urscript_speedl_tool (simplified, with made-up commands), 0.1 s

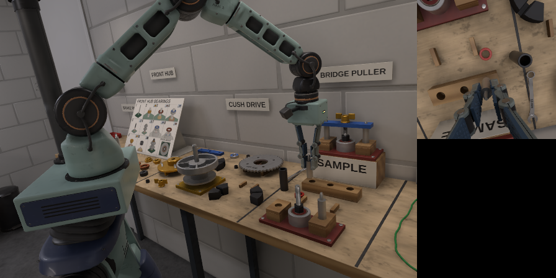R 252 338 800, 0 100 1, -72 -1 69, 17. Base. Camera 436, -4 27 96, 99 14 0

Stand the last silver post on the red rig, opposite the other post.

speedl(in_tool([0.200, 0.002, -0.031, 0.00, 0.00, 0.00]), a=5)
rq_move(255)
set_base([0.000, 0.000, 0.00])
